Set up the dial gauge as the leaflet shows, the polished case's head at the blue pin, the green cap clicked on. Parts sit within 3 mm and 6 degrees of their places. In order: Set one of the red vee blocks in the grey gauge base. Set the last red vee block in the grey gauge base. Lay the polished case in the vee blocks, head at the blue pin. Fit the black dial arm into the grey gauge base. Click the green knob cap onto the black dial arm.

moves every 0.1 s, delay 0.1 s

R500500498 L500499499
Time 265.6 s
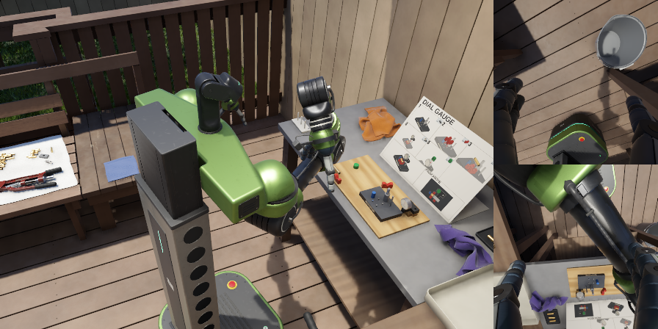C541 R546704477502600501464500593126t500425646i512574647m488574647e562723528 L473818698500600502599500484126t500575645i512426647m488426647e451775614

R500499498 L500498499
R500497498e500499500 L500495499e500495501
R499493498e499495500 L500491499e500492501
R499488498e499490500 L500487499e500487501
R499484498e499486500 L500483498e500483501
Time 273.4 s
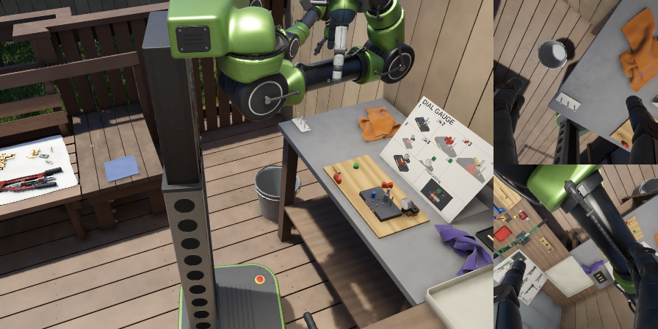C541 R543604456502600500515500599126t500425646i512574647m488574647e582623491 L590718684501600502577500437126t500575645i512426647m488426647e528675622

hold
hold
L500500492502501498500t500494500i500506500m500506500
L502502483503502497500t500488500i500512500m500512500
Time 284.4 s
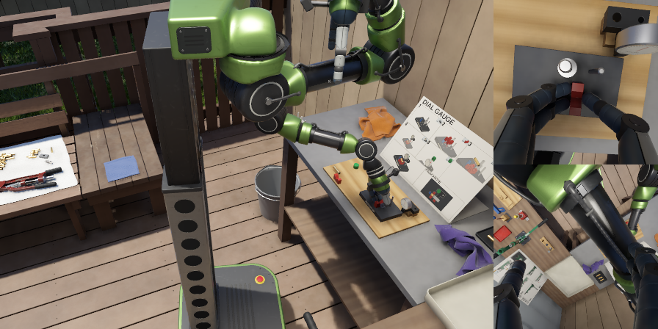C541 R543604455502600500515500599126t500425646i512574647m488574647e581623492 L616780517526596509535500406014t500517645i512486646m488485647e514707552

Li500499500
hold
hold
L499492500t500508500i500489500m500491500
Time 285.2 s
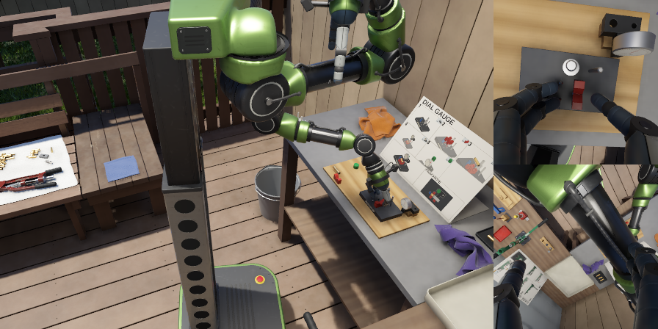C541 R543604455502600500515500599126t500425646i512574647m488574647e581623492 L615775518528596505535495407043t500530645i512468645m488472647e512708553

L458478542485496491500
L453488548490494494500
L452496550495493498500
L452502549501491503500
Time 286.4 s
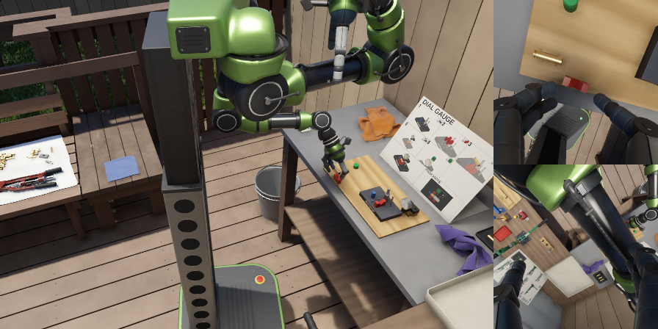C541 R543604456502600500515500599126t500425646i512574647m488574647e581623492 L581776554519598507554496416045t500531645i512469647m488469647e475710559

hold
L499499500
hold
hold
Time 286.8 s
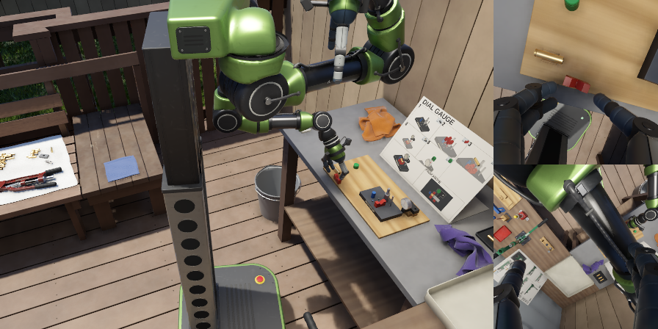C541 R543604455502600500515500599126t500425646i512574647m488574647e581623492 L581777554518598508554497416045t500531645i512469647m488469647e476710559

hold
hold
hold
hold
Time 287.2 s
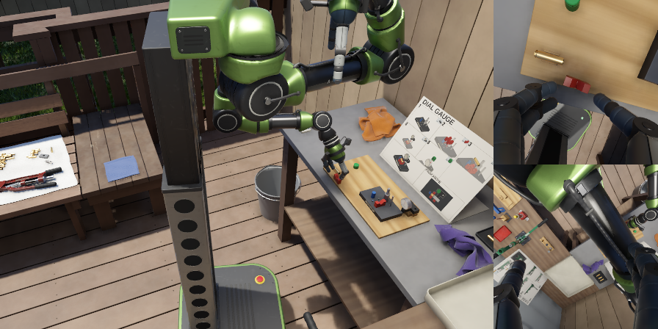C541 R543604456502600500515500599126t500425646i512574647m488574647e581623492 L581777554519598508554497416045t500531645i512469647m488469647e476710559

hold
hold
hold
hold
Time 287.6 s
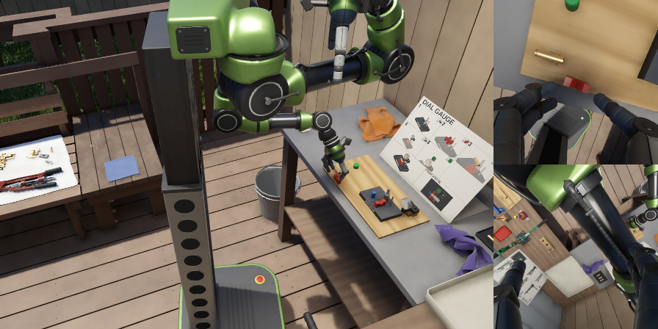C541 R543604456502600500515500599126t500425646i512574647m488574647e581623492 L581777554519598508554497416045t500531645i512469647m488469647e476710559

hold
hold
hold
hold
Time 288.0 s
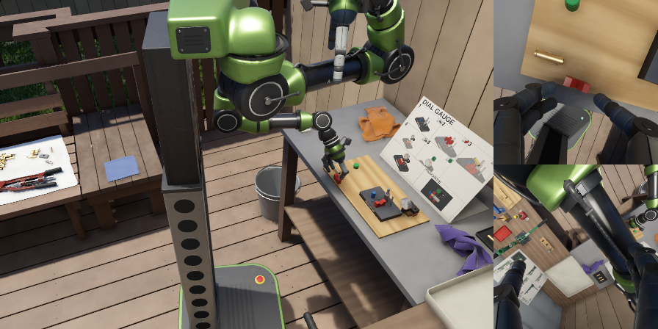C541 R543604456502600500515500599126t500425646i512574647m488574647e581623492 L581777554519598508554497416045t500531645i512469647m488469647e476710559

hold
hold
hold
hold
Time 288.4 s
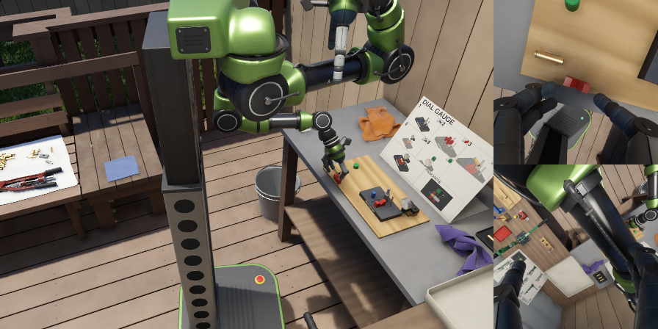C541 R543604456502600500515500599126t500425646i512574647m488574647e581623492 L581777554519598508554497416045t500531645i512469647m488469647e476710559

hold
hold
L500504499
L500508499500499499500
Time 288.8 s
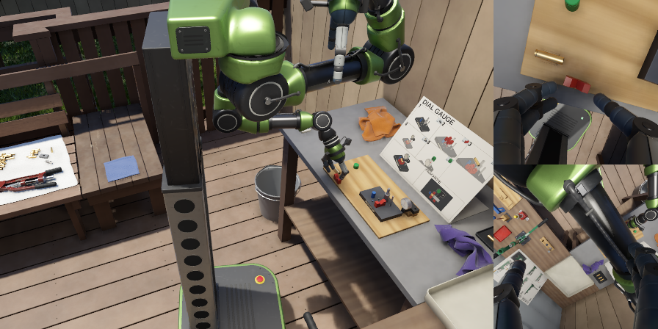C541 R543604456502600500515500599126t500425646i512574647m488574647e581623492 L581777554519598508554497416045t500531645i512469647m488469647e476710559

L501514499
L501517500
L501516500
L500512500
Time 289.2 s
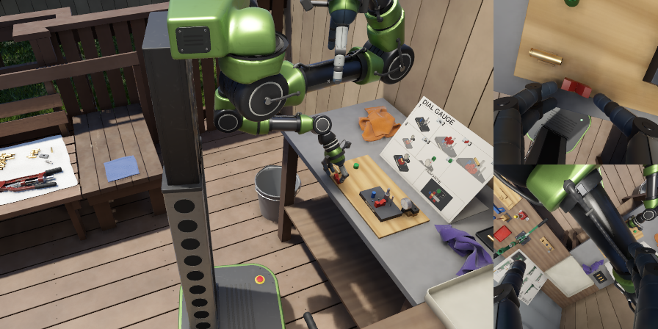C541 R543604456502600500515500599126t500425646i512574647m488574647e581623492 L582781554519598508554496416045t500531645i512469647m488469647e477711559

hold
L499503500
hold
hold
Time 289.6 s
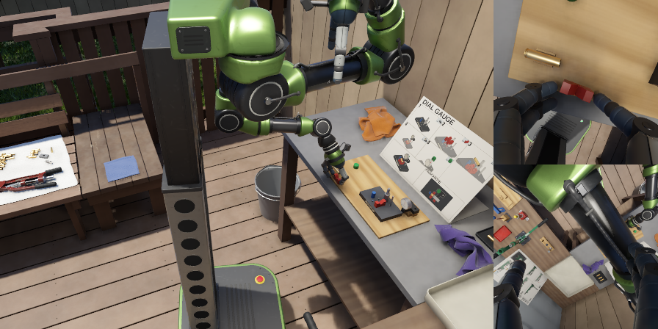C541 R543604456502600500515500599126t500425646i512574647m488574647e581623492 L582784554519598508554496416045t500531645i512469647m488469647e477711559

hold
hold
hold
hold
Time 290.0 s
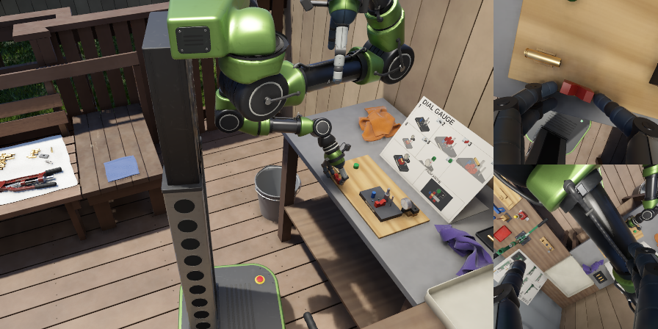C541 R543604456502600500515500599126t500425646i512574647m488574647e581623492 L582784554519598508554496416045t500531645i512469647m488469647e477711559

hold
hold
hold
hold
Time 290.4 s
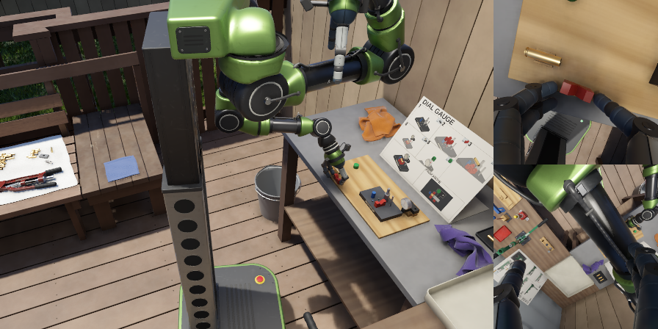C541 R543604456502600500515500599126t500425646i512574647m488574647e581623492 L582784554519598508554496416045t500531645i512469647m488469647e477711559

hold
hold
hold
hold
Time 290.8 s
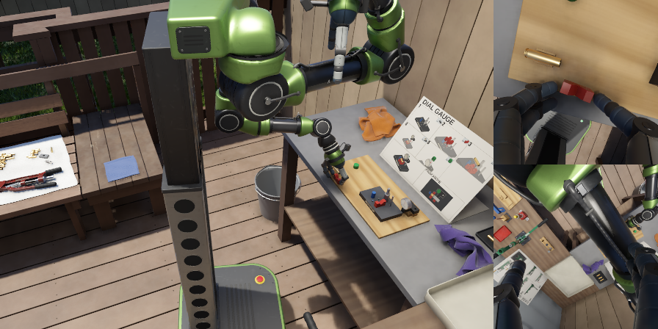C541 R543604456502600500515500599126t500425646i512574647m488574647e581623492 L582784554519598508554496416045t500531645i512469647m488469647e477711559

Lt500499500i500502500
Lt500494500i500506500
hold
Li500506500
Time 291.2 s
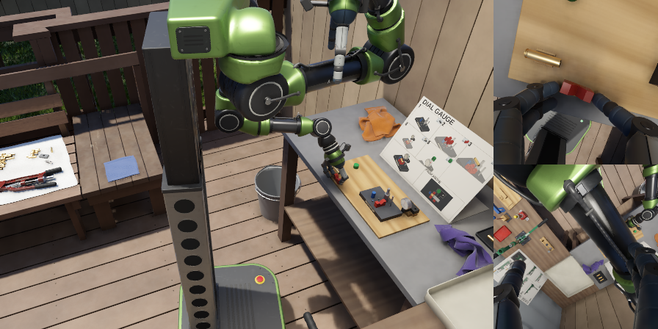C541 R543604456502600500515500599126t500425646i512574647m488574647e581623492 L582784554519598508554496416041t500528645i512472647m488469647e477711559

Lt500497500i500506500
Lt500496500
Lt500495501i500506500
Lt500494500i500507499
Li500508499
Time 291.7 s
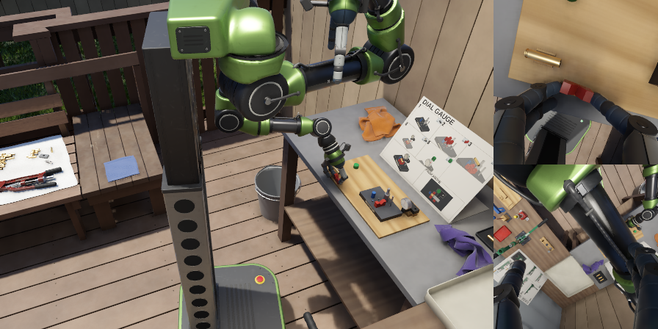C541 R543604455502600500515500599126t500425646i512574647m488574647e581623492 L582784554519598508554496416037t500526647i512474648m488469647e477711559

Lt500494498i500509498
Lt500494497
hold
hold
hold
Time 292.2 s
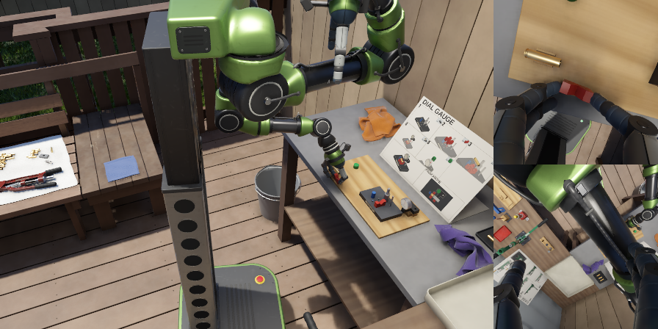C541 R543604455502600500515500599126t500425646i512574647m488574647e581623492 L582784554519598508554496416037t500526645i512474648m488469647e477711559

L499493499500501500500
L500485498499504499500
L506474493498511496500
L512466488498520493500
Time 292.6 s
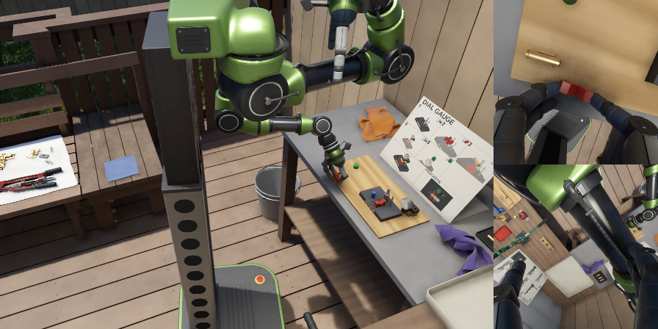C541 R543604456502600500515500599126t500425646i512574647m488574647e581623492 L582781554520598507552496415037t500525645i512474648m488469647e477711559

L519462481499529490500
L524462476501534489500
L527465473504537489500
L529468471506538490500
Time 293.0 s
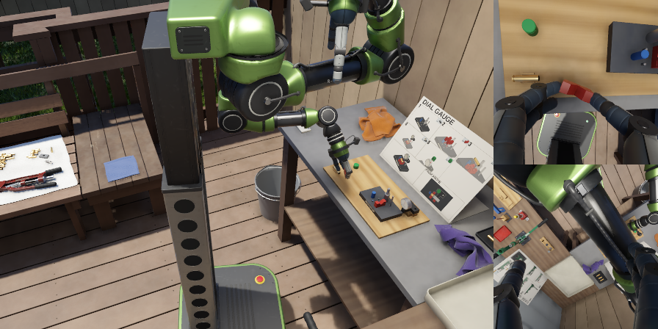C541 R543604456502600500515500599126t500425646i512574647m488574647e581623492 L589769548531595499522491403037t500525645i512474648m488469647e480711559

L530472470509538492500
L531477469510538494500
L533484467511538498500
L534493466510538501500
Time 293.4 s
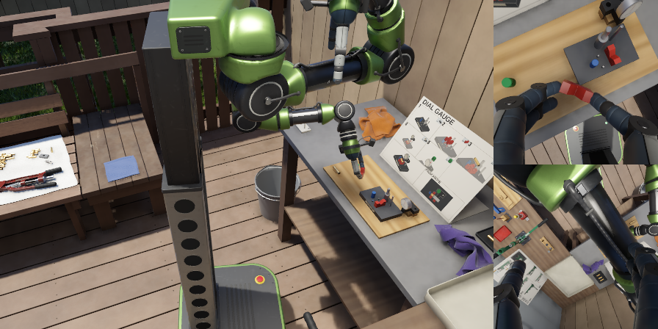C541 R543604456502600500515500599126t500425646i512574647m488574647e581623492 L599760538538592493478502403037t500525645i512474648m488469647e493711560

L532508469509538505500
L528522474507537509500
L520532481504534512500
L513535488501530514500
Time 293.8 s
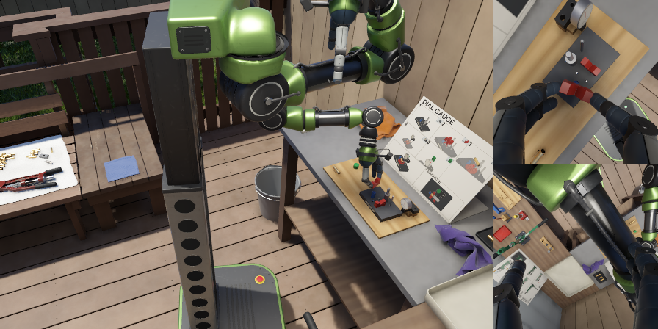C541 R543604455502600500515500599126t500425646i512574647m488574647e581623492 L610764528528595488438508422037t500525645i512474648m488469647e516707557

L506530494499523513500
L502523498499516510500
L499513500499509506500
hold
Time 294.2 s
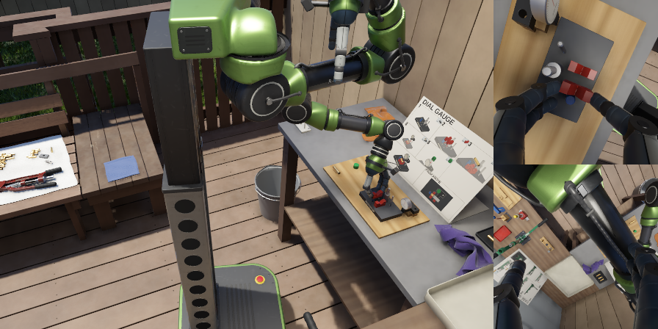C541 R543604455502600500515500599126t500425646i512574647m488574647e581623492 L613774525511598482420498441037t500525645i512474648m488469647e536698554

hold
hold
hold
hold
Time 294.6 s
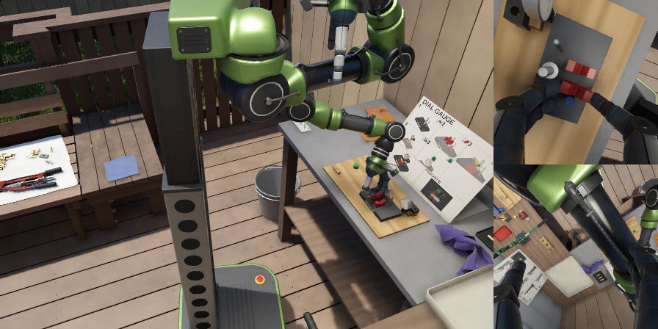C541 R543604455502600500515500599126t500425646i512574647m488574647e581623492 L612775525509598481418496442037t500525645i512474648m488469647e539696554

L499501500500499499500
L500503499500498498500
L500504499500498497500
L500504499499498497500
L499504500
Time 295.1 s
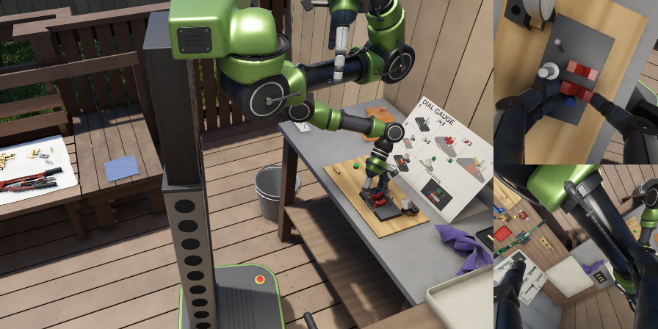C541 R543604455502600500515500599126t500425646i512574647m488574647e581623492 L613776525511598482419498441037t500525645i512474648m488469647e538697554

L499505500
L499505500
L500505500
L499504500
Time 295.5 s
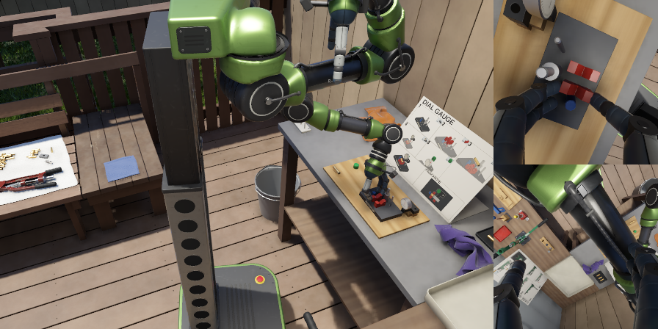C541 R543604455502600500515500599126t500425646i512574647m488574647e581623492 L613778525513597481420499440037t500525645i512474648m488469647e538697555

hold
hold
hold
hold
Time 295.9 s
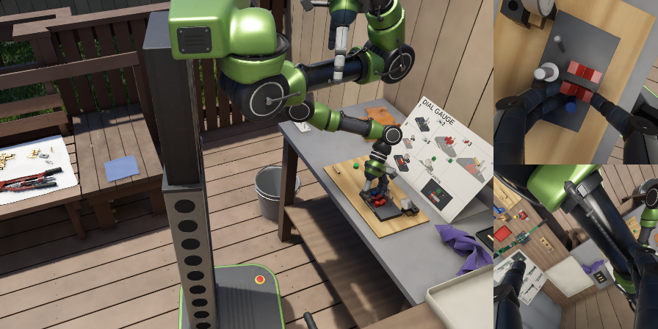C541 R543604455502600500515500599126t500425646i512574647m488574647e581623492 L613779525513597481420499440037t500525645i512474648m488469647e538696554

Lt500500501i500508498
Lt500500501i500503499
Lt500500499i500499500
Lt500501499i500497500m500498500
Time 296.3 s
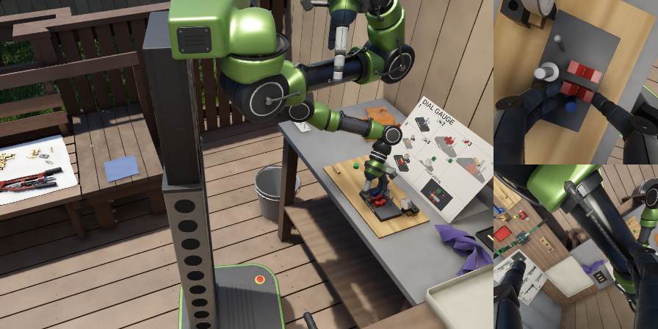C541 R543604455502600500515500599126t500425646i512574647m488574647e581623492 L613779525513597481420499440038t500527646i512474648m488469647e538697554

Lt500502499i500497500m500497500
Lm500499500
Lt500502500i500497500m500502500
Li500498499
hold
Lt500501500i500500499
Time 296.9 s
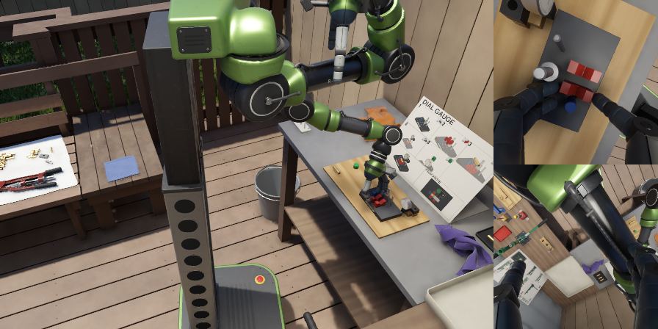C541 R543604455502600500515500599126t500425646i512574647m488574647e581623492 L613779525513597481420499440043t500530645i512470647m488470647e538697554

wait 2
L498493500t500505501i500496500m500496500
L496486502501498499500
L490480510502492494500i500497500m500497500
L484478521503484489500t500501500
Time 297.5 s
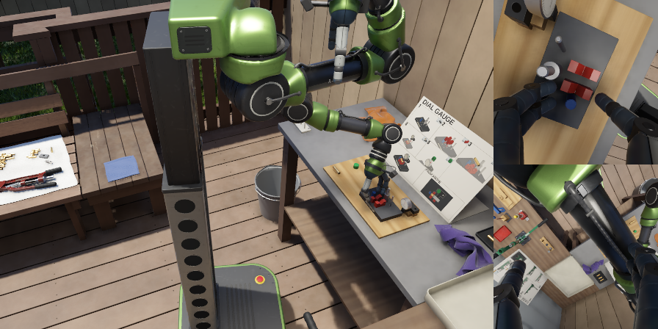C541 R543604455502600500515500599126t500425646i512574647m488574647e581623492 L613777525513597481421499439050t500534646i512467647m488467647e537697555

L476481534502476486500
L471485544501469485500
L468490550498465488500
L468495552496463493500
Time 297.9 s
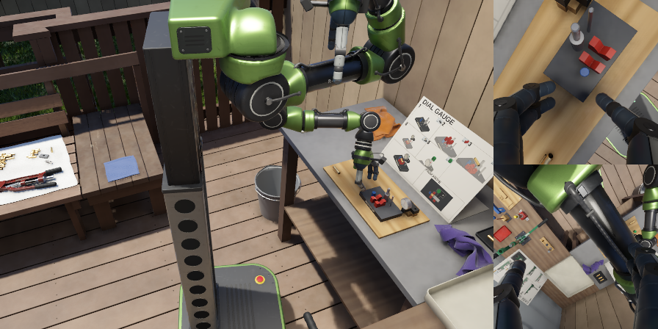C541 R543604455502600500515500599126t500425646i512574647m488574647e581623492 L606771537532594490441511420051t500535646i512466647m488467647e516707558

L470499552494463500500
L472503551493464507500
L474505549493466514500
L476508546494469519500
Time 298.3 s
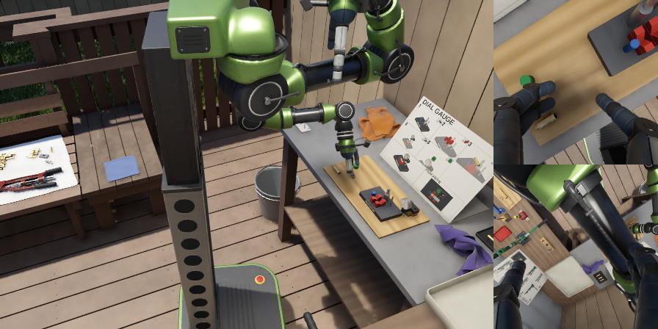C541 R543604456502600500515500599126t500425646i512574647m488574647e581623492 L596771554533594498479505402051t500535646i512466647m488467647e497711561

L479511540496474522500
L482513533498478522500
L488513523500484518500
L492512513501489514500
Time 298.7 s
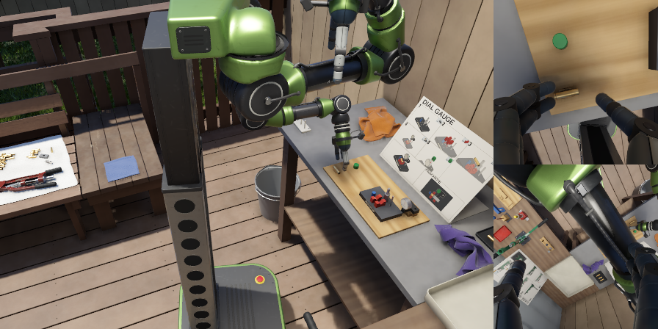C541 R543604456502600500515500599126t500425646i512574647m488574647e581623492 L589775568510599499509499400051t500535646i512466647m488467647e498711562

L496508506
L498504502500498504500
L499501500
hold
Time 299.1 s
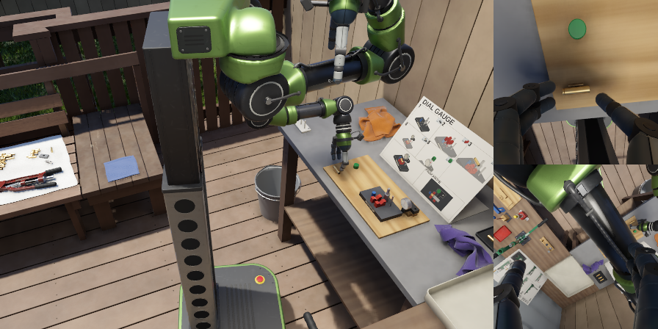C541 R543604456502600500515500599126t500425646i512574647m488574647e581623492 L587778570500600500516500401051t500535646i512466647m488467647e502710564

hold
hold
L499504499501500500500
L499509498
L499514498
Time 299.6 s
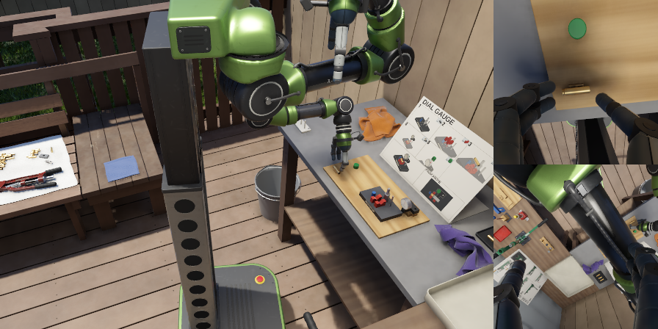C541 R543604456502600500515500599126t500425646i512574647m488574647e581623492 L587779570500600500516500401051t500535646i512466647m488467647e502710564

L499517499
L499516499
L498513499
hold
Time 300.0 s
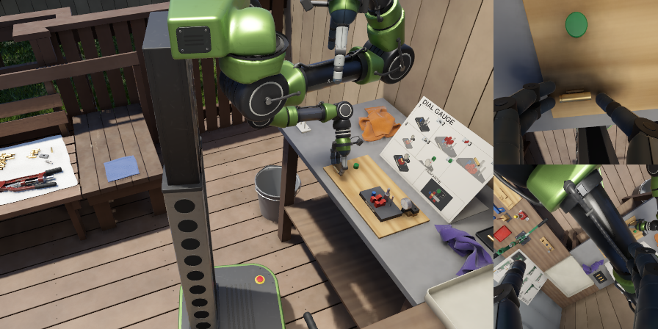C541 R543604456502600500515500599126t500425646i512574647m488574647e581623492 L587784570500600501516501401051t500535646i512466647m488467647e503710564

hold
L499500500
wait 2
Lt500496500i500504500m500504500
Lt500488500i500512500m500512500
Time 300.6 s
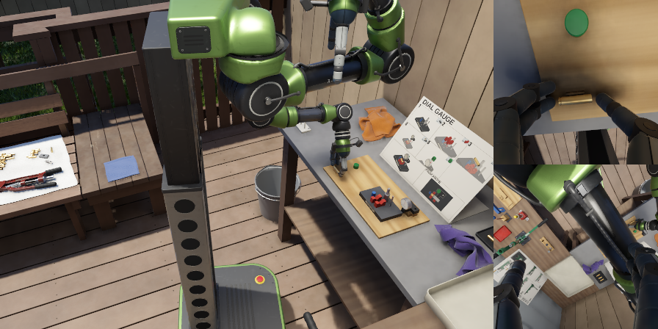C541 R543604456502600500515500599126t500425646i512574647m488574647e581623492 L587785570500600501516501401051t500535646i512466647m488467647e503710564

Lt500491500i500508500m500508500
Lt500495499i500503500m500503500
Lt500493498i500502499m500504499
Lt500491497i500504498m500507498
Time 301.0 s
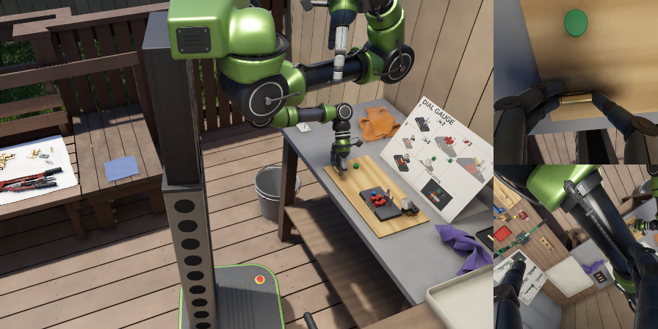C541 R543604455502600500515500599126t500425646i512574647m488574647e581623492 L587785570500600500516500401038t500529646i512475647m488472647e503710564

L499499500t500492498i500504499
L499493499500500499500t500492498i500504499m500509498
L500486497501500496500m500510498
L505477487502500488500
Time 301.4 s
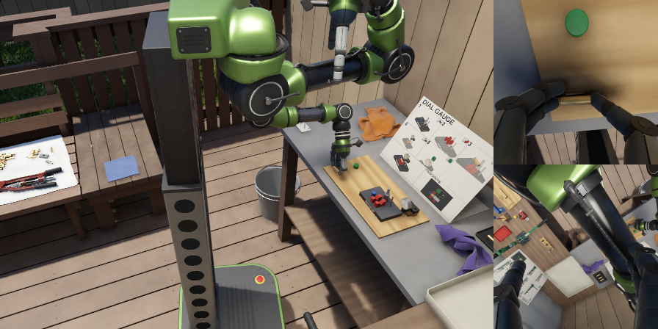C541 R543604456502600500515500599126t500425646i512574647m488574647e581623492 L587785570500600501516501401034t500526645i512478645m488472647e503710564

L510472474502501480500
L517471460501501475500
L523473450498502474500
L528478445495502478500
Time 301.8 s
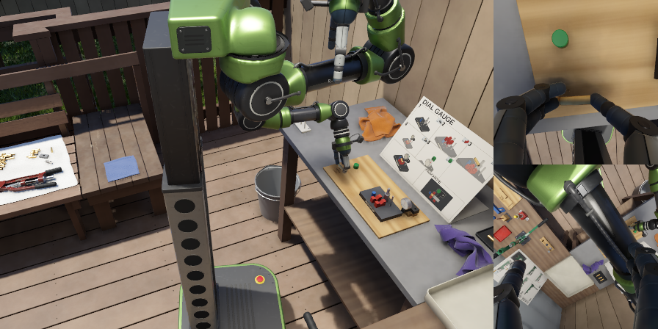C541 R543604456502600500515500599126t500425646i512574647m488574647e581623492 L591777564518598503515500401033t500526645i512480645m488472647e494711561

L531483442493503484500
L533487441
L533490440498502497500
L533494438506500501500
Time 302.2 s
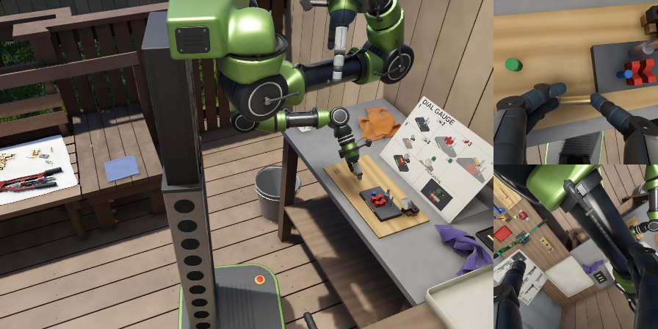C541 R543604455502600500515500599126t500425646i512574647m488574647e581623492 L601771545538593497512492401033t500526645i512480645m488472647e492711560

L532497438514499503500
L530502441522497503500
L525507448526496502500
L517510462523496500500
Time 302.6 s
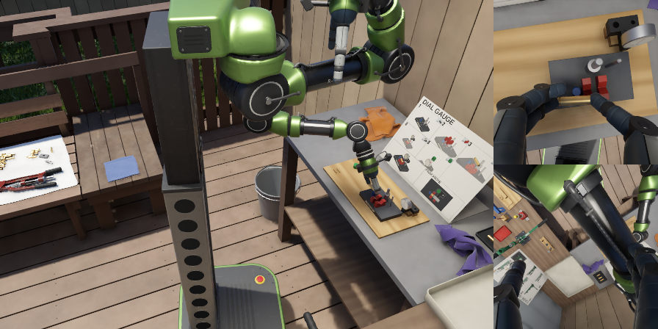C541 R543604456502600500515500599126t500425646i512574647m488574647e581623492 L612770525535593509513505401033t500526645i512480645m488472647e506709556

L510511477517497500500
L504507490510499499500
hold
Lt500494499m500512497
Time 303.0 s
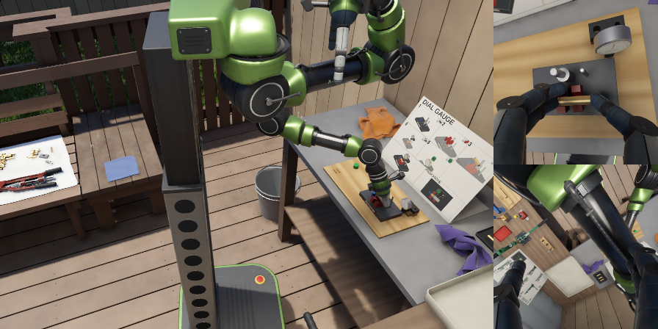C541 R543604455502600500515500599126t500425646i512574647m488574647e581623492 L617774516534589531516527405033t500526645i512480645m488472647e516706548

L499499500
hold
hold
hold
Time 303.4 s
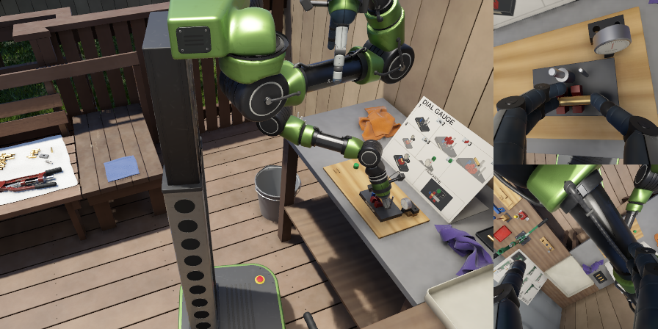C541 R543604455502600500515500599126t500425646i512574647m488574647e581623492 L617774516534588533516529406033t500526645i512480645m488472647e517706547

L499500500
L499502500
L499504500500499501500
L499505500
